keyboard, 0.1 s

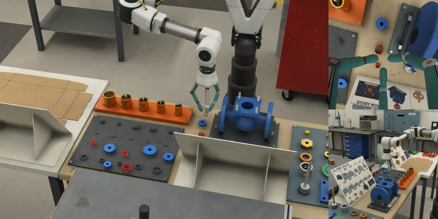R 142 1309 1535, 1 100 2, 87 0 -49, 22, tips 0 -18 199, 15 8 199, -15 9 200. Base. Camera 1445, -1 65 76, 100 2 0

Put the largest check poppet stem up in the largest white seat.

> d19 r2 s15
